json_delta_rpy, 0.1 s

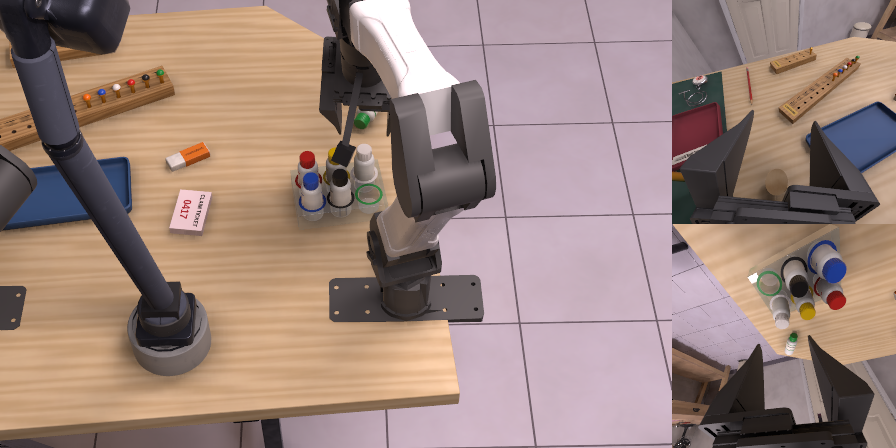R 249 -252 125, 34 -2 -94, 8 100 1, 60. L 266 337 119, 87 -25 -42, -37 -90 -23, 75. Camera -780 -229 1201, 63 1 -78, -1 -100 -2

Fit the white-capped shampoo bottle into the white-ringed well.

{"right": {"position": {"x": -8.0, "y": 1.2, "z": 13.3}, "rotation": {"roll": -0.1, "pitch": 0.1, "yaw": 0.0}, "grip": 1.00}}
